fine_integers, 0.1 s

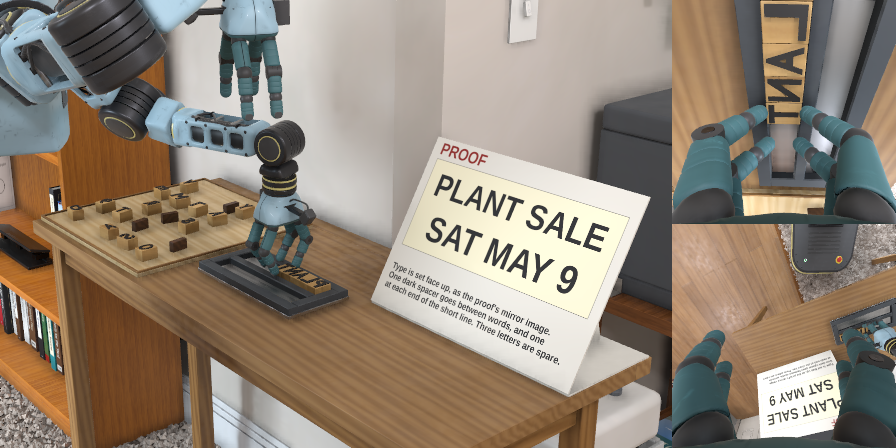R 343 -280 425, 0 0 -100, 0 100 0, 112, tips 19 -66 131, 19 66 131, -19 66 131, -19 -66 131. L 471 97 37, -1 7 -100, -92 -38 -2, 30, tips 18 23 131, 19 -24 131, -19 -17 130, -19 18 130. Base. Camera 47 -1586 736, 28 90 -34, 95 -30 0
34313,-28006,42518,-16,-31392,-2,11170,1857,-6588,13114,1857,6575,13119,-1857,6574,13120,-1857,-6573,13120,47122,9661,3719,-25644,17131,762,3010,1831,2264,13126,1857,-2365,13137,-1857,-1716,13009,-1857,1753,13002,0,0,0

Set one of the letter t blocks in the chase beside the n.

34310,-27998,42523,-22,-31396,14,11170,1857,-6583,13116,1857,6567,13123,-1857,6567,13123,-1857,-6567,13123,47143,9703,3550,-25695,17161,620,2784,1831,2152,13008,1857,-2286,13145,-1857,-1653,13007,-1857,1681,13002,0,1,1
